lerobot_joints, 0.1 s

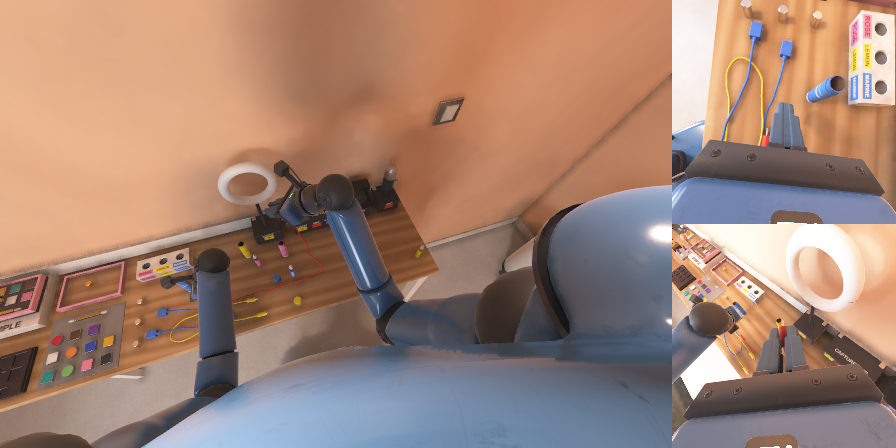R joints -17 9 127 26 -91 157, 511 19 1118, 48 61 -64, 78 -62 0, 10. L joints -3 1 97 -34 -96 -96, 453 320 870, 5 56 -83, 100 -9 0, 0. Torso joints 745. Base. Camera 96 -21 1656, 51 -16 -85, -30 -95 0
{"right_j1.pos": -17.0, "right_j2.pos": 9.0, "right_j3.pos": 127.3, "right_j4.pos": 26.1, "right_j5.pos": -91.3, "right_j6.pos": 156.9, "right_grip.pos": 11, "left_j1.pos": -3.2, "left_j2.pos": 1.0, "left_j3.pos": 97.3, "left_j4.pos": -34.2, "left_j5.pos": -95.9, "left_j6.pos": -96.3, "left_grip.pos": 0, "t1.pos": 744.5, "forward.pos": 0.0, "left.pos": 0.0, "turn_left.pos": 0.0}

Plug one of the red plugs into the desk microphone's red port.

{"right_j1.pos": -16.7, "right_j2.pos": 8.9, "right_j3.pos": 127.5, "right_j4.pos": 26.0, "right_j5.pos": -91.6, "right_j6.pos": 156.6, "right_grip.pos": 0, "left_j1.pos": -3.0, "left_j2.pos": 0.9, "left_j3.pos": 97.1, "left_j4.pos": -34.1, "left_j5.pos": -95.4, "left_j6.pos": -96.3, "left_grip.pos": 0, "t1.pos": 744.5, "forward.pos": 0.1, "left.pos": -0.1, "turn_left.pos": 0.0}
